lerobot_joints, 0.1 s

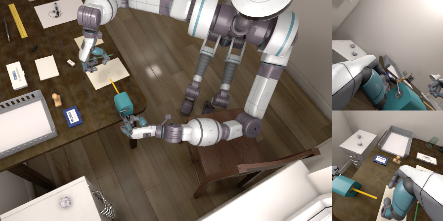R joints -8 68 68 119 83 -98 61, 474 -596 161, -10 48 -87, 64 -64 -43, 19, tips 24 30 133, 25 86 135, 9 54 93. L joints 80 5 -61 88 83 -24 40, 662 -405 69, -43 -89 -16, -89 45 -9, 0, tips 29 -54 100, 26 -59 153, 8 -54 93. Torso joints 271. Camera 1122 -162 1147, -47 -5 -88, -29 95 10
{"right_j1.pos": -7.9, "right_j2.pos": 67.8, "right_j3.pos": 67.5, "right_j4.pos": 118.7, "right_j5.pos": 82.7, "right_j6.pos": -98.0, "right_j7.pos": 61.2, "right_grip.pos": 16, "right_thumb_x.pos": 24.0, "right_thumb_y.pos": 30.3, "right_thumb_z.pos": 133.4, "right_index_x.pos": 25.2, "right_index_y.pos": 85.9, "right_index_z.pos": 134.9, "right_middle_x.pos": 8.7, "right_middle_y.pos": 54.0, "right_middle_z.pos": 92.8, "left_j1.pos": 80.2, "left_j2.pos": 5.4, "left_j3.pos": -61.4, "left_j4.pos": 87.6, "left_j5.pos": 82.5, "left_j6.pos": -23.8, "left_j7.pos": 39.9, "left_grip.pos": 0, "left_thumb_x.pos": 29.3, "left_thumb_y.pos": -53.8, "left_thumb_z.pos": 100.0, "left_index_x.pos": 26.0, "left_index_y.pos": -59.3, "left_index_z.pos": 153.4, "left_middle_x.pos": 8.2, "left_middle_y.pos": -54.3, "left_middle_z.pos": 93.0, "t1.pos": 271.3}

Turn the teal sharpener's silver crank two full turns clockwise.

{"right_j1.pos": -7.9, "right_j2.pos": 67.8, "right_j3.pos": 67.5, "right_j4.pos": 118.8, "right_j5.pos": 82.7, "right_j6.pos": -98.0, "right_j7.pos": 61.2, "right_grip.pos": 16, "right_thumb_x.pos": 24.0, "right_thumb_y.pos": 30.1, "right_thumb_z.pos": 133.2, "right_index_x.pos": 25.2, "right_index_y.pos": 86.0, "right_index_z.pos": 134.9, "right_middle_x.pos": 8.7, "right_middle_y.pos": 54.1, "right_middle_z.pos": 92.9, "left_j1.pos": 81.6, "left_j2.pos": 5.3, "left_j3.pos": -61.0, "left_j4.pos": 88.9, "left_j5.pos": 79.2, "left_j6.pos": -24.7, "left_j7.pos": 44.6, "left_grip.pos": 0, "left_thumb_x.pos": 29.4, "left_thumb_y.pos": -54.8, "left_thumb_z.pos": 99.8, "left_index_x.pos": 25.8, "left_index_y.pos": -60.4, "left_index_z.pos": 153.5, "left_middle_x.pos": 8.1, "left_middle_y.pos": -54.2, "left_middle_z.pos": 93.6, "t1.pos": 271.3}
